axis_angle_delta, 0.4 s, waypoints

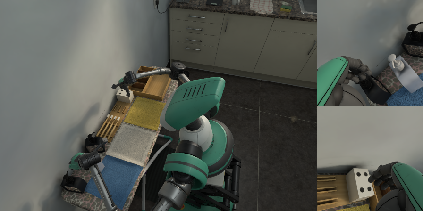R 577 -261 957, 2 -3 -100, 78 -62 3, 71, tips 15 5 124, 21 90 125, 4 92 125, -12 91 121, -28 92 108. L 532 281 1000, 1 0 -100, -98 18 -1, 82, tips 15 3 125, 21 -94 125, 4 -94 125, -12 -94 122, -28 -96 106. Base. Camera 48 550 1903, 23 -61 -76, -95 -30 -5

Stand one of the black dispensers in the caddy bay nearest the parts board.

right position: 0.5 8.5 1.0; rotation: 0.05 0.04 1.00 14.7; gripper: 6.5; thumb: 0.0 0.2 0.0; index: 0.0 -0.4 0.0; middle: 0.0 -0.5 0.0; ring: 0.0 -0.4 0.0; little: 0.0 -0.3 0.1
left position: 3.9 4.4 0.0; rotation: -0.01 0.04 -1.00 6.0; gripper: 6.6; thumb: 0.0 -0.9 0.0; index: 0.0 0.9 0.0; middle: 0.0 0.8 0.0; ring: 0.0 0.8 0.0; little: 0.0 1.0 0.2
